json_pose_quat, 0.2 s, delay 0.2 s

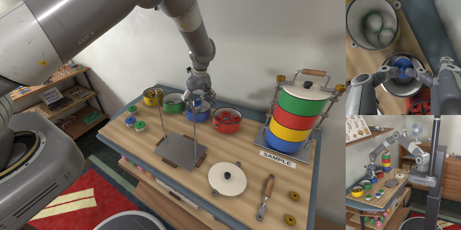R 721 -39 96, 9 18 -98, 86 -51 -1, 9, tips 0 -19 157, 30 102 174, 0 14 160, -30 95 176. Base. Camera 115 -411 582, 58 52 -62, 60 -79 -11
{"arm": {"position": [0.721, -0.039, 0.096], "rotation": [0.057, -0.865, -0.490, -0.087], "gripper": 0.009, "thumb": [0.000, -0.019, 0.157], "index": [0.030, 0.102, 0.174], "middle": [0.000, 0.014, 0.160], "ring": [-0.030, 0.095, 0.176]}, "base": [0.000, 0.000, 0.000]}

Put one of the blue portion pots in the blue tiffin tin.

{"arm": {"position": [0.722, -0.039, 0.073], "rotation": [0.056, -0.866, -0.490, -0.089], "gripper": 0.000, "thumb": [0.000, -0.014, 0.155], "index": [0.030, 0.108, 0.170], "middle": [0.000, 0.006, 0.156]}, "base": [0.000, 0.000, -0.001]}
